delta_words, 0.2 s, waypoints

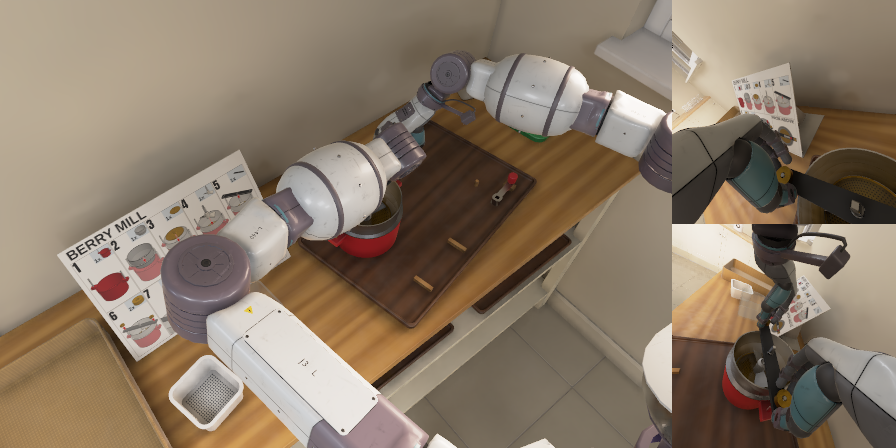R 122 967 842, 1 100 -1, -97 1 -23, 32, tips 21 32 153, 34 84 155, 8 84 155. L -21 966 689, 0 100 0, 100 0 7, 31, tips 22 -32 154, 34 -83 154, 9 -84 155. Base. Camera 1146, -2 82 57, 100 2 0

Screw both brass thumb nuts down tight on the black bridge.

R right 0 close 8t501506500i500495500m501495500 L right 1 close 7t500495500i500503501m500505500 B500500500
